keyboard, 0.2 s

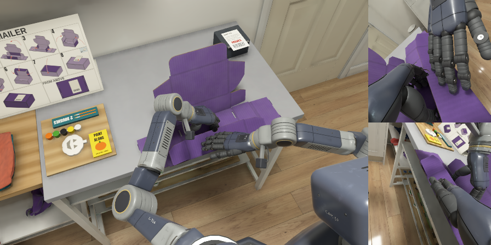R 138 898 443, -7 99 -10, -91 -2 41, 29, tips 56 104 75, 27 143 96, 4 153 102, -18 146 96, -40 123 85. L 51 898 557, 0 100 2, -94 1 -35, 58, tips 12 -10 124, 20 -82 125, 4 -83 125, -13 -84 122, -28 -86 109. Base. Camera 1715, -2 83 56, 100 2 0

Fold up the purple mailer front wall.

R> d4 r9 s4 q2 j1 x1 ring -1 0 1 L> x1
